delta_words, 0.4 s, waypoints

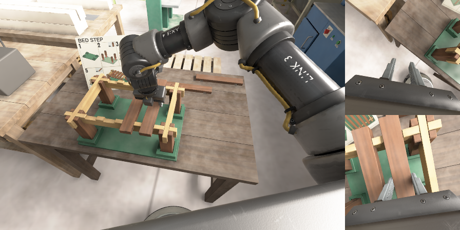R -76 502 440, 5 95 32, 98 0 -18, 45. L -600 443 255, -8 94 33, 97 0 26, 36. Base. Head -10 53. Camera 699, 0 80 60, 100 0 0

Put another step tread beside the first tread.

R down 12 tipnear 1 close 14 L down 1 away 1 tipaway 0 B500500500
